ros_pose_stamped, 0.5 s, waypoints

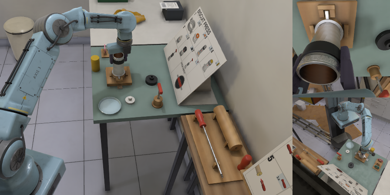R 702 -161 914, 1 0 -100, 59 -81 1, 56. Base. Camera -205 -443 1690, 67 11 -74, 26 -96 8
pose: {position: {x: 0.7019, y: -0.1611, z: 0.9138}, orientation: {x: 0.951, y: 0.310, z: 0.003, w: 0.003}}
gripper: {position: 0.0559}
base: {forward: 0.0000, left: 0.0000, turn_left: 0.000}

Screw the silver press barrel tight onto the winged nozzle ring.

pose: {position: {x: 0.6727, y: -0.1634, z: 0.9153}, orientation: {x: 0.971, y: -0.238, z: 0.002, w: 0.005}}
gripper: {position: 0.0445}
base: {forward: -0.0002, left: -0.0001, turn_left: 0.000}
